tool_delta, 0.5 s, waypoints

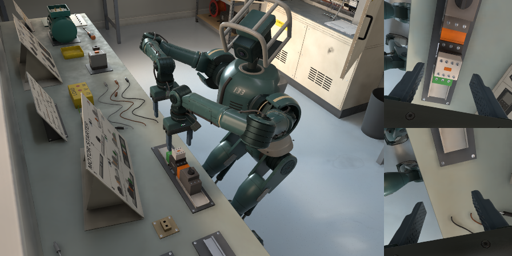R -74 780 1154, 0 100 1, -89 0 -46, 68. L -10 793 962, 0 100 0, -89 0 -45, 68. Base. Camera 929, 3 60 80, 100 -5 0

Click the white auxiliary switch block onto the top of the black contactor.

R501500501499500500500 L587483450500500500500
